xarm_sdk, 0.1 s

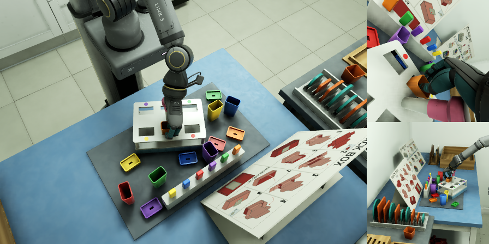R 505 -80 116, -14 -23 -96, 88 -47 -1, 12, tips 12 27 105, 18 52 105, 3 52 105. Base. Camera 817 -258 785, -40 29 -87, 56 83 2
arm.set_servo_cartesian([505.1, -79.7, 116.4, -179.1, 15.7, 62.3])
arm.set_gripper_position(129)
arm.move_thumb(12.4, 26.9, 104.7)
arm.move_index(18.0, 51.9, 105.2)
arm.move_middle(3.5, 51.6, 105.3)
base.move(0.0, 0.0, 0.0)

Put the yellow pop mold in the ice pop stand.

arm.set_servo_cartesian([505.2, -79.7, 116.5, -179.1, 15.7, 62.3])
arm.set_gripper_position(137)
arm.move_thumb(12.5, 26.3, 104.7)
arm.move_index(18.0, 52.2, 105.2)
arm.move_middle(3.5, 51.8, 105.4)
base.move(-0.1, 0.0, 0.0)
